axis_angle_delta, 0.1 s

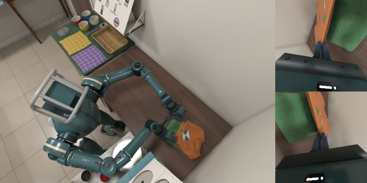R 647 63 144, 73 0 -68, 67 -15 73, 5. L 679 206 140, 70 -20 -68, -67 14 -73, 5. Base. Camera 542 -180 1143, -20 44 -88, 94 33 -5

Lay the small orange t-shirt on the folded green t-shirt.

right position: -0.8 0.2 -0.8; rotation: 0.41 0.91 0.00 1.6; gripper: 0.0
left position: -0.8 0.2 -0.8; rotation: 0.34 0.94 0.05 1.0; gripper: 0.0
base: 0.0 0.0 0.0
